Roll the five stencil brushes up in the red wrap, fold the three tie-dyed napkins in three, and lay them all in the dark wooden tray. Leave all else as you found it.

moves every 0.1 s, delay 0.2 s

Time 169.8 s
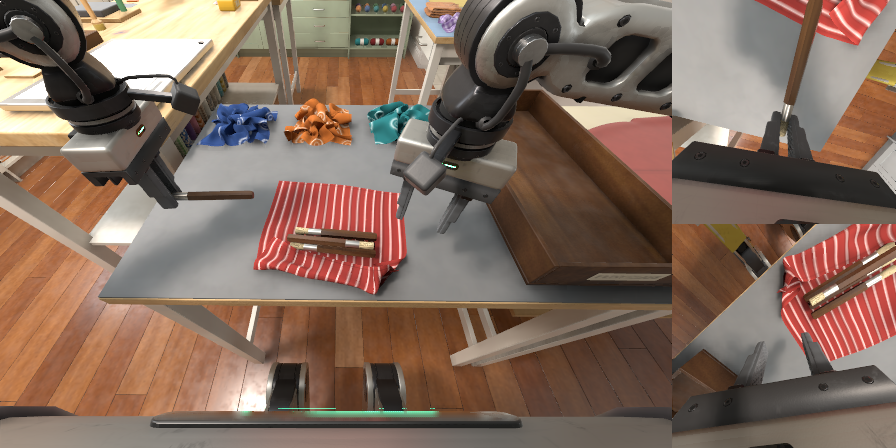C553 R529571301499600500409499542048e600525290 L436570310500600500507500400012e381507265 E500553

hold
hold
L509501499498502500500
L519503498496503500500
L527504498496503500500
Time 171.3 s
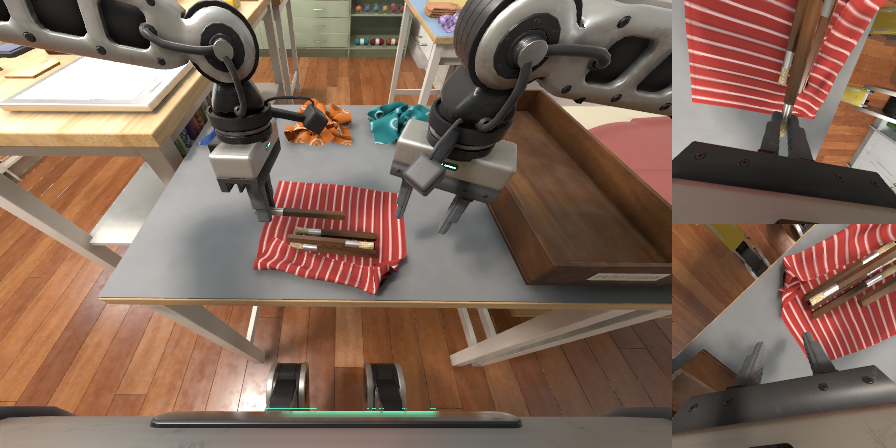C553 R529571301500600500409500542051e600525290 L475576307500599483493483402012e410502292 E500553

L517502499496503499500
L509501499
hold
L500500500
hold
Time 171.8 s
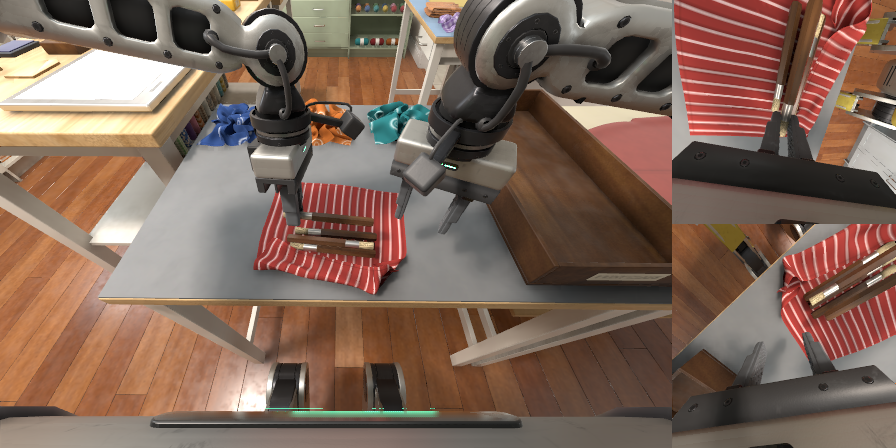C553 R529571301500600500409500542051e600525290 L483577307500598479489479403012e417504296 E500553

L500501500499500500500
L501503500494500500500
L501506499488501500500e507509506
L501508499486501500500e509513508
R500500499 L501509499487500500500
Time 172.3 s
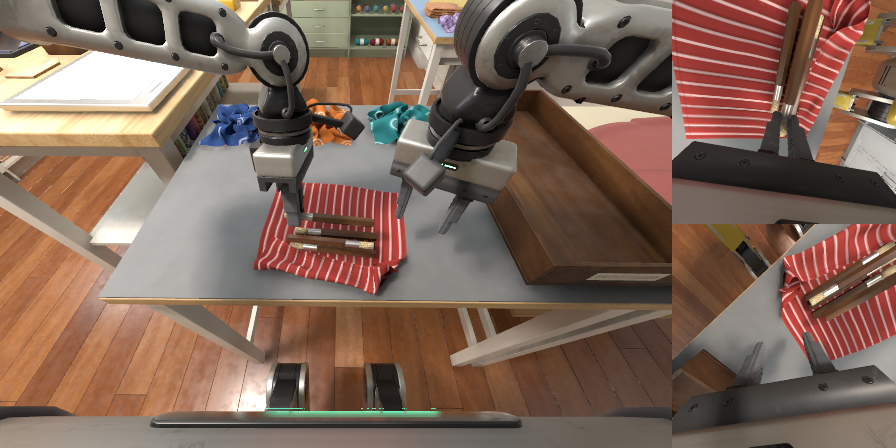C553 R529570301500600500409500542051e600525290 L483579307500595470489470405012e419506297 E500553

L501509499492500500500
L500509499497500500510
R500500499500499500500 L500505500501501499500
L500502501503503498504
L500500500503504498500
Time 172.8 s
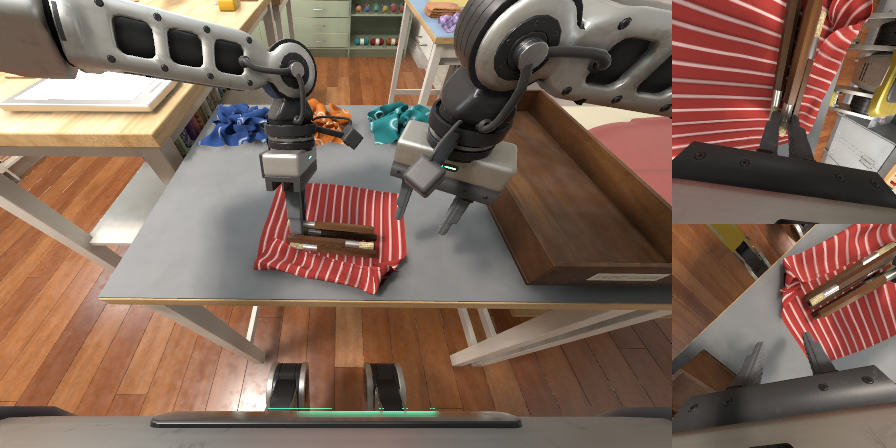C553 R529571300500600500409500542051e600525290 L483583306500591458488458410022e421512300 E500553

L500498500503504499500
R500500499 L499492503503504499500
L498485507503504498503
R500500499 L498482508503504498500
L498483507503505498504
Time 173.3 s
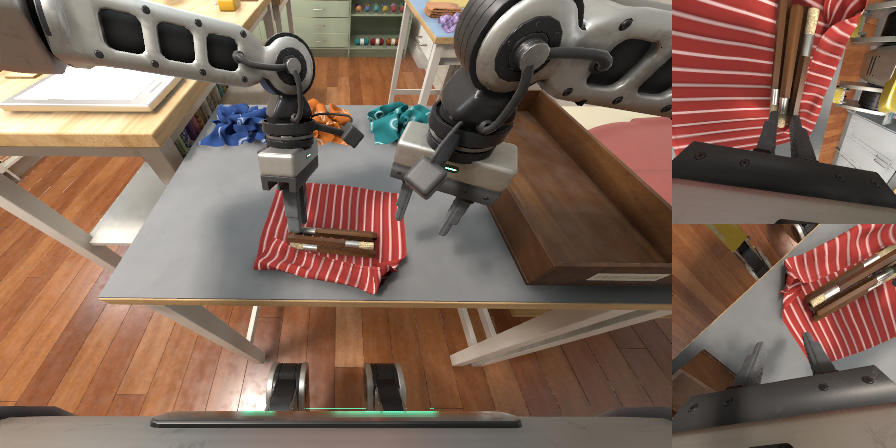C553 R529571300500600500409500541051e600525290 L483580308500593464479464409021e419510299 E500553

R500500499 L497490504503509497500
R500500499500500499503 L497497500504514495504
R499501498500498499500 L497500497504517495500
R498501498500497500500 L497500496505517495504
R497501497499496500500 L497500495505517495500e491497495
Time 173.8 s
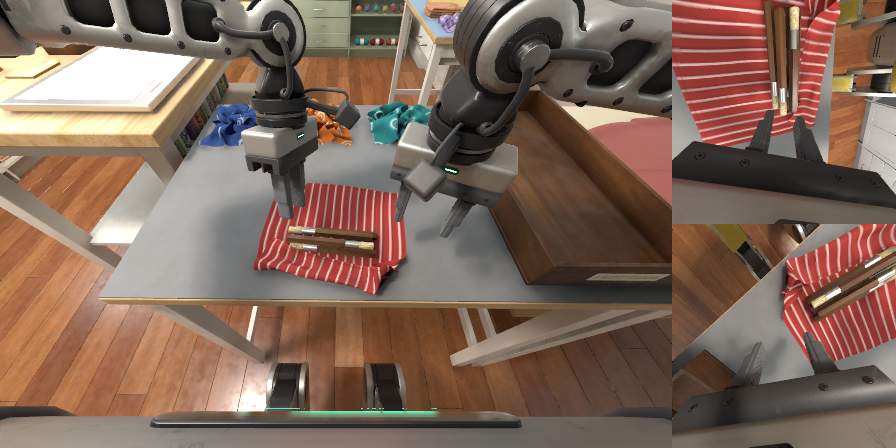C553 R529571299500600500409500540054e600525291 L481575309500595470458473413029e417508297 E500553

R495502495500496500500 L496501494504517495504e494497496
R494502495500496500500 L496501493504517496500
R493503494500496500500 L496500492504517496504
R492503493500496500500 L496500492504517496500
R492503493500496500503 L496500492504517497504
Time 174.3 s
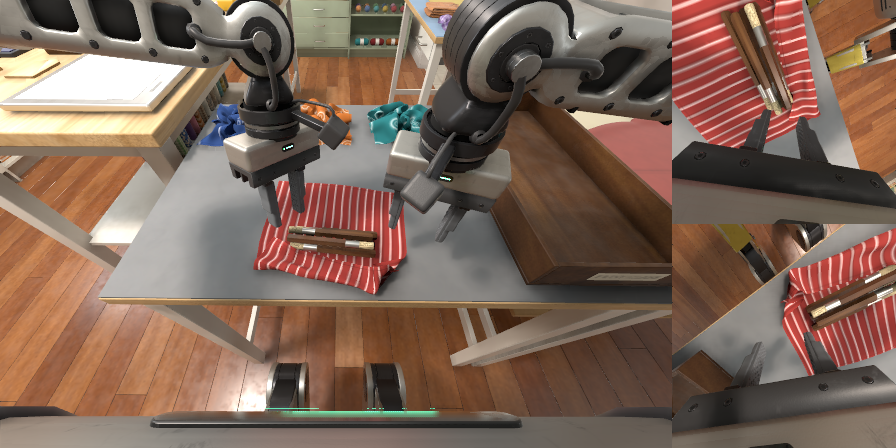C553 R526572297500600500406500534054e598525292 L479575305500598479430485430041e412507295 E500553

R492503493500497500500 L496501491505517497500
R491504493500497500500 L496501491505517497504
R490504493500496500500 L496500491504518498500
R491503493500496500500 L497500491504518498504
R492503493500496500500 L497501492504517498500
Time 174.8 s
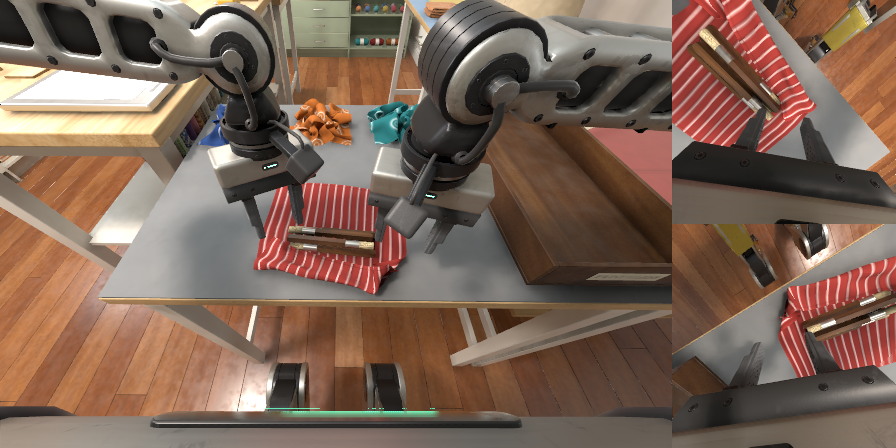C553 R521574293501600500404501527057e593526296 L477575301500599487410494457049e408508293 E500553

R492503494500496500503 L497501493504517498504
R493503495500497500500 L498500494504518499500e497497497
R494502495500497500500e494498503 L498500494504518499504e498496497
R495502496500496500500e496498503 L498500495505517500500
R496501497500496500500e497499502 L498500496504516500500
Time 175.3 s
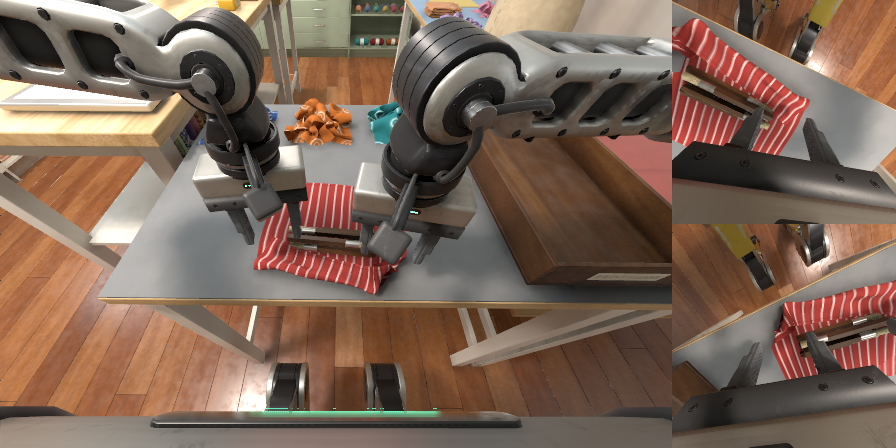C553 R517575290501600500402501520060e588526298 L476575297500600496401500490061e405508291 E500553

L499501498502510500500
R499500500 L500500500
hold
L500500500500500500500
R500500500500501501497 L500500500500501500497
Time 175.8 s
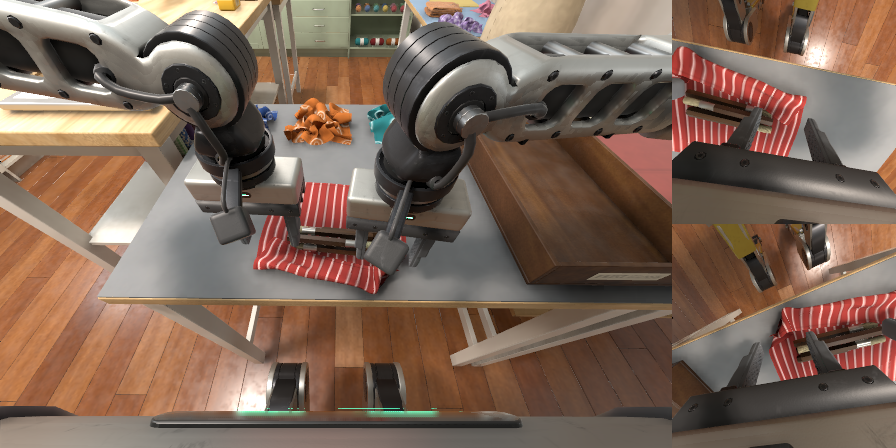C553 R516575289501600500401501517060e587526299 L475575296500600500400500505061e405507291 E500553

R500500499500508502500 L500501501500508500500
R500500499499515503500 L500501501500515500500
R500500500499518503500 L499502502500518500500
R500500499500519503495 L499502503500519500500
R500500499499518504500 L499502503500519500500
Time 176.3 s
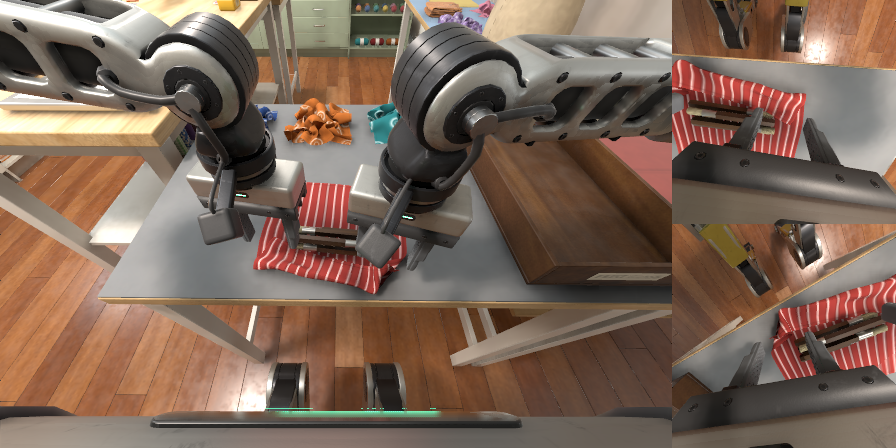C553 R516575289497600499406497535057e589526298 L475576296500600500403500524058e404509291 E500553

R500500499499518504497 L500502503500518500496
R500500499499518503500 L500502504500518500500
R500500499498518503497 L499503504500519500500e499500500
R500500499498519504500 L499503503500519500500
R500500499498519504500 L500503503500518500496
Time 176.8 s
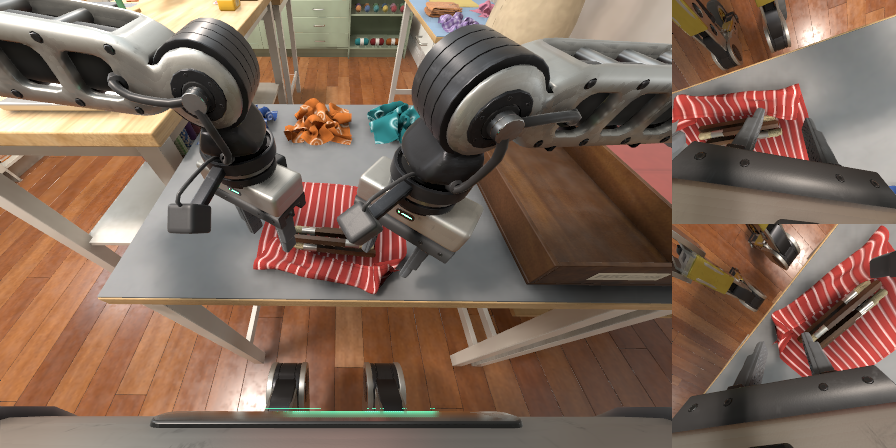C553 R516575288490600500425493566046e593527295 L475577298500600500418500557054e404511291 E500553

R499499499498518503500 L500503503500518500500
R499499499497518503495 L499503503500519500500
R500500499497518504500 L499504502500519500500
R500500499497518504497e507500495 L500505502500518500500
R500500499497518503500 L500505502500518500500
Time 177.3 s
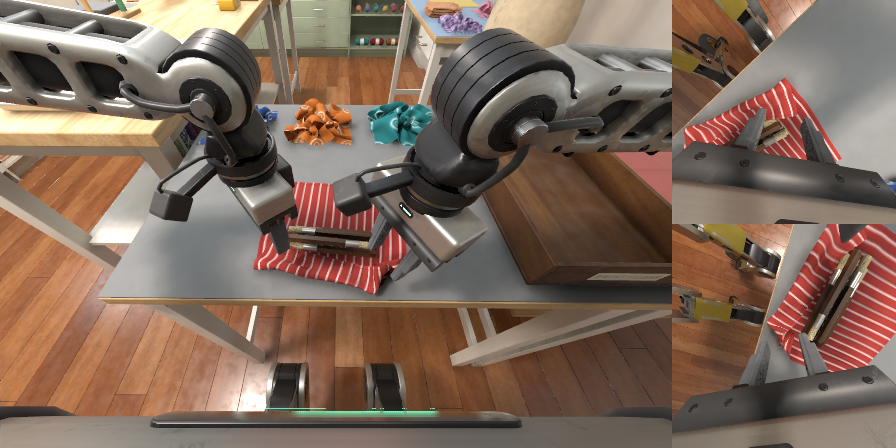C553 R516575287483599500454492588041e597529293 L474579300500600500444500583050e404513292 E500553

R499501499497517503500 L500506501500519500500
R499502499496517504500 L500508501500519500500
R499503499496518504500 L500509501500517500497
R499506499496518503500 L500510500500510500500
R498509500496516503500 L500510500
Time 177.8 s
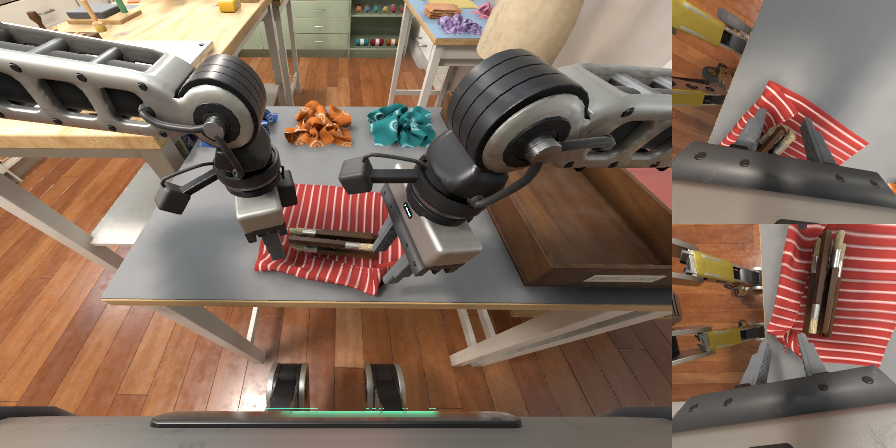C553 R515577287476597500487497599038e600531291 L474584301500600500476500597047e404517293 E500553

R498513500497510502500 L500509500
R498516500e501507500 L500508500
R499511500e500502500 L500505500
R500503500
hold
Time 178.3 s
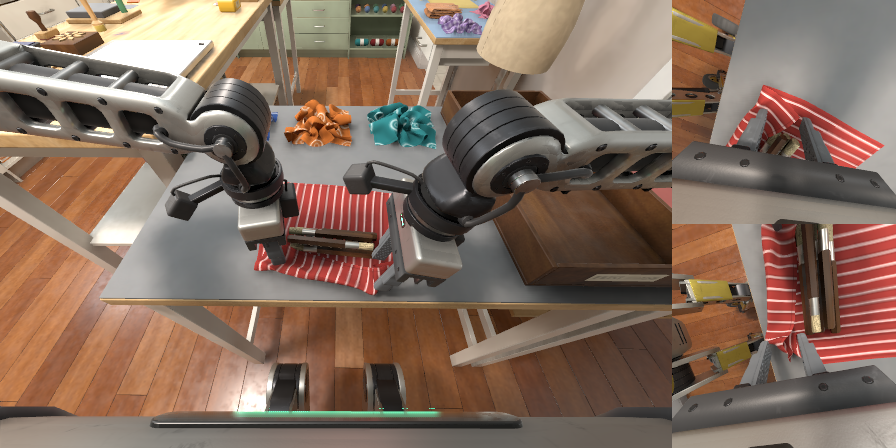C553 R515583287474597500503501600038e601534290 L474588300500600499479501598047e404519294 E500553

hold
R500500500500500500491 L500500500500500500488
hold
hold
hold
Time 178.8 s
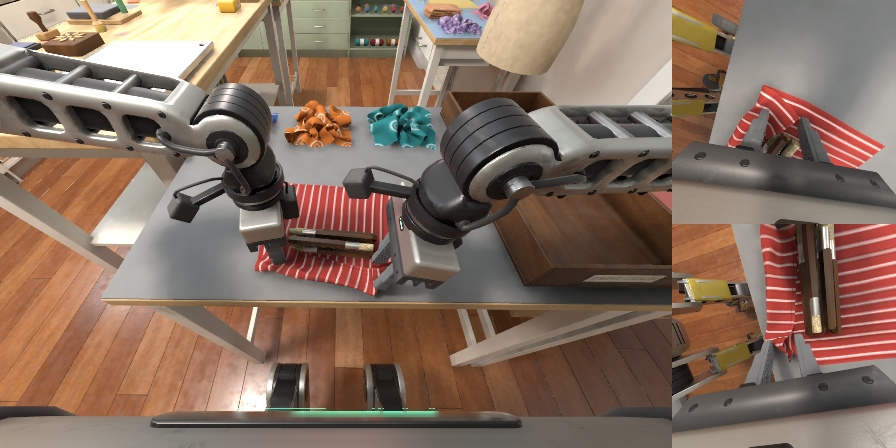C553 R515584287474597500503501600029e601535290 L474589301500600500479500598035e404520294 E500553

R500500500500500500490 L500500500500500500490
hold
R499500500 L500500500500500500497
hold
hold
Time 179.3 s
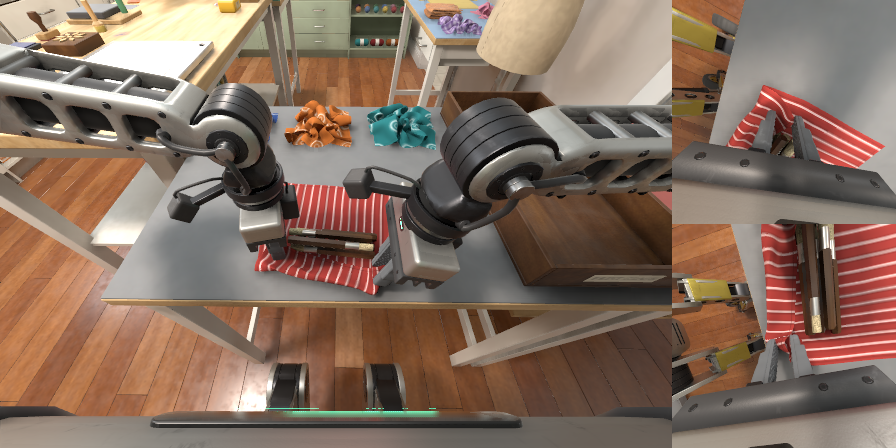C553 R514584287474597500503501600019e601535290 L474589301500600500479500598022e404520294 E500553

R500500500500500500491 L500500500500500500490
hold
hold
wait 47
R500500500500500500495 L500500500500500500494
R500500500500500500495 L500500500500500500494
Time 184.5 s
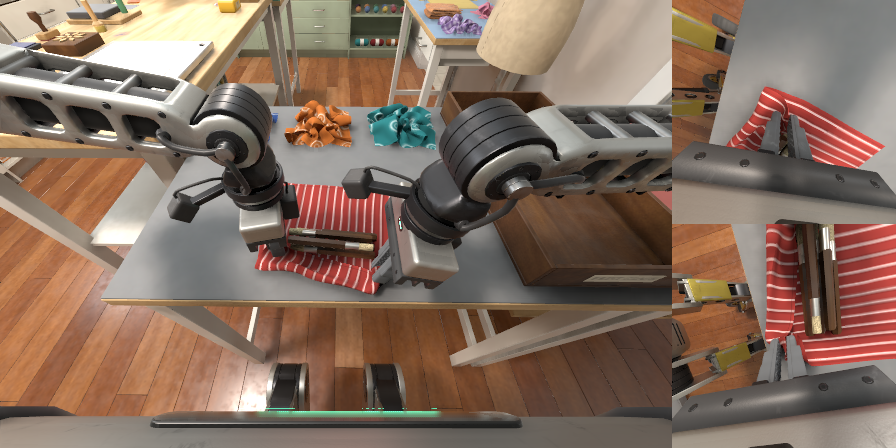C553 R514584287474597500503501600010e601535290 L474589301500600500479500598012e404520294 E500553

hold
hold
hold
hold
hold
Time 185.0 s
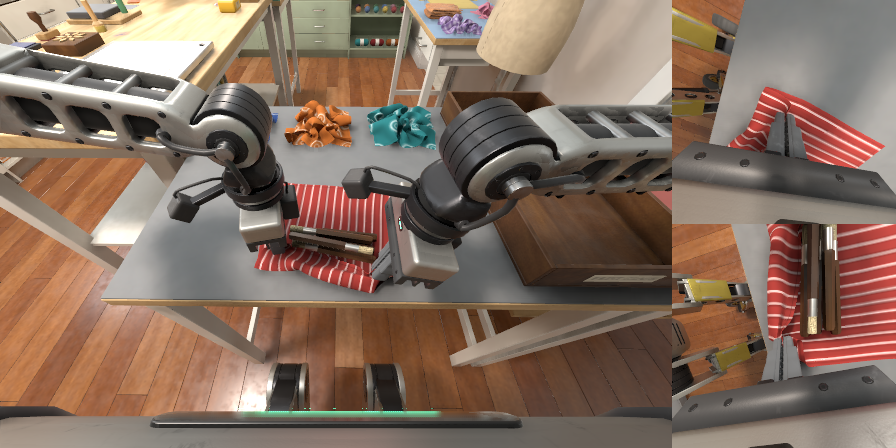C553 R514584287474597500503501600002e601535290 L475589301500600500479500598003e404520294 E500553

hold
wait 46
R501496502 L500496500500496500500
R501491504 L500492501500493500500
R502488505 L500489501501492500500
R502487506 L500487501501491499500
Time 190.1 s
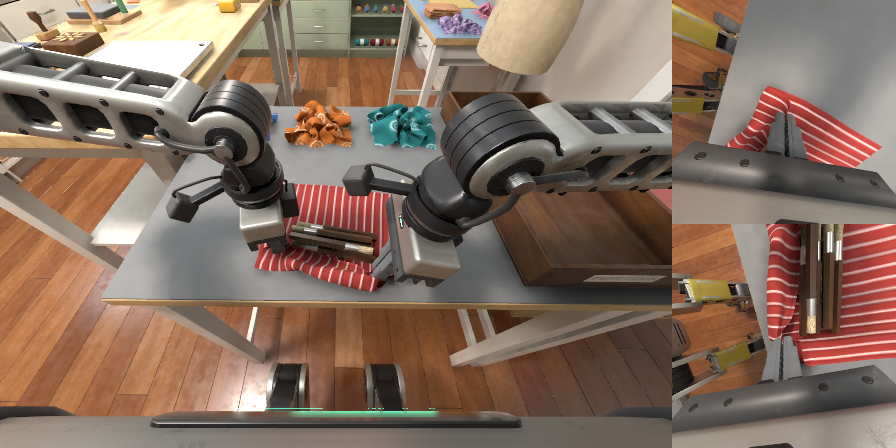C553 R514582288474596500503501600002e601534290 L475587301500600500473500596002e404519294 E500553

R502488507 L500488501500491499500
R502491508 L500489501499491500500
R503496509497500500500 L500491502497491500500
R503498511494500500500 L500493504496492499500
R503499512493499500500 L499494506495492498500
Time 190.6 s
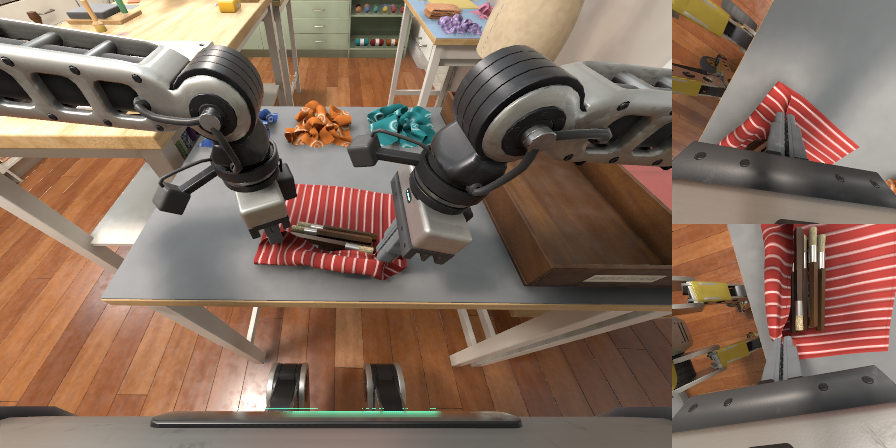C553 R516577292474596498503502600002e602531289 L474581301501600498457502590002e403516292 E500553

R504500513493499500500 L499494507494493498500
R504500514493500500500 L500494509494493498500
R504500515494500499500 L500495510494492498500
R503500515494499499500 L499497510494492499500
R503500514493499500500 L499498510494493499500
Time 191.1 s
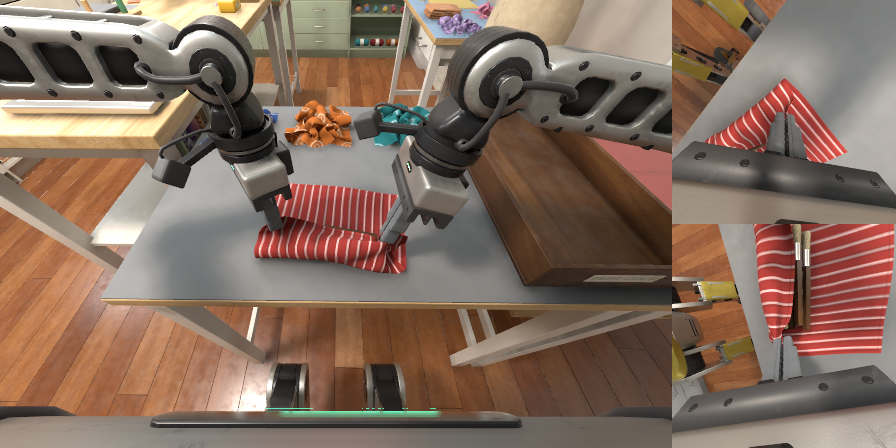C553 R518576299474596485502516599002e601533290 L474578306506599488444513582002e402517292 E500553

R503502513492499500500 L500500510494495498500
R502504513492499500500 L500503510494497498500
R502506513492498499500 L500505511494498498500
R502508513491498499500 L500506511494498498500
R502509511491499500500 L500507509494498498500
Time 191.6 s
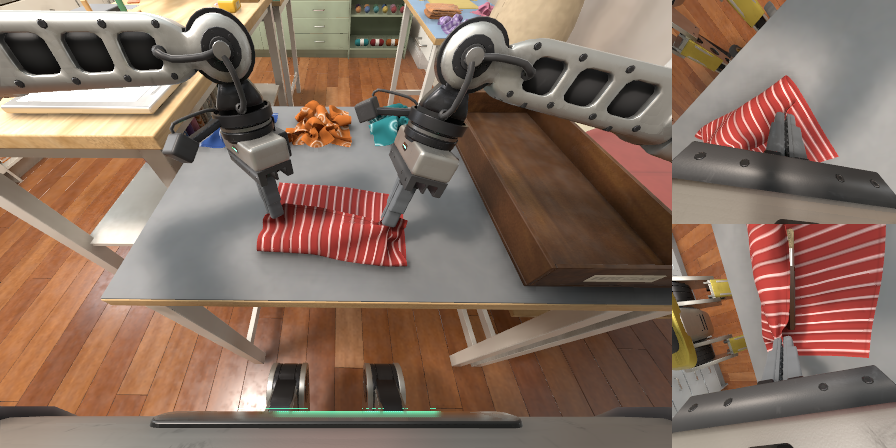C553 R519578307475592470499531595002e598535292 L474578311510597477438524575003e403520293 E500553

R502510508492499500500 L500509507494498498500
R501511505493499499500 L500511505495499498500e504505503
R501512503493499499500 L500512504495500498500
R501511502493499500500 L500511503496500498500
R500510502494499500500 L500510501496501498500
